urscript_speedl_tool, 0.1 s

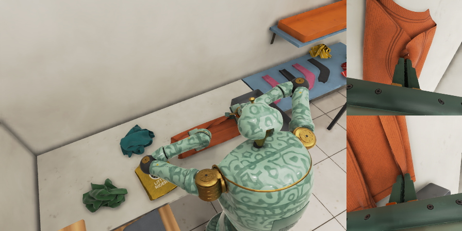R 296 1087 919, -23 84 50, -34 -55 76, 4. L 38 1070 735, -23 83 50, -35 -55 76, 3. Base. Camera 1914, -5 75 66, 100 6 0

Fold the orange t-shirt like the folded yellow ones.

speedl(in_tool([-0.002, -0.009, 0.004, -0.02, 0.01, 0.00]), a=5) # right
rq_move(255) # right
speedl(in_tool([-0.001, -0.008, 0.007, 0.00, 0.00, 0.00]), a=5) # left
rq_move(255) # left
set_base([0.000, 0.000, 0.00])
